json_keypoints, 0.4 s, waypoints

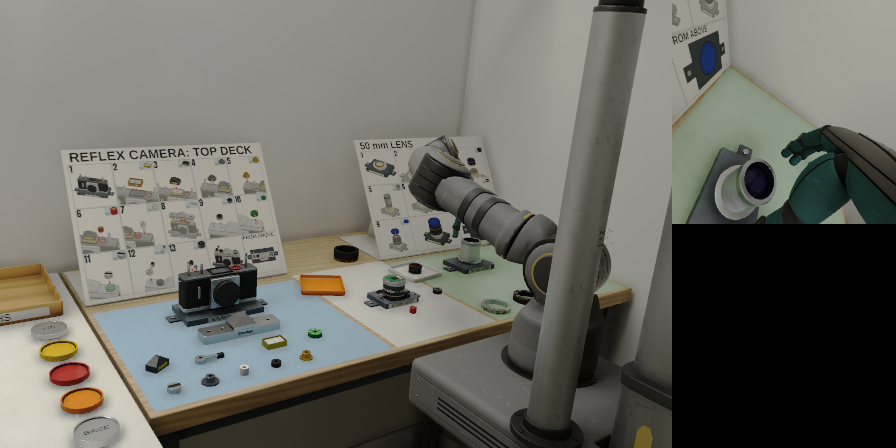R 508 -272 85, 0 0 -100, -39 -92 0, 73, tips 12 -4 104, 18 81 105, 3 82 105. Base. Camera -487 790 499, 80 -54 -28, -55 -84 6
{"arm": {"points": [507.8, -271.7, 205.4, 526.2, -228.9, 85.3, 489.5, -314.8, 85.4], "thumb": [12.0, -4.2, 103.9], "index": [17.7, 81.5, 104.9], "middle": [3.2, 82.1, 104.8]}, "base": [0.0, 0.0, 0.000]}

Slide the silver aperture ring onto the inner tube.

{"arm": {"points": [379.0, -191.4, 213.2, 402.3, -150.0, 93.5, 357.4, -232.0, 92.9], "thumb": [13.0, -3.3, 104.9], "index": [17.7, 81.7, 104.7], "middle": [3.2, 82.2, 104.7]}}
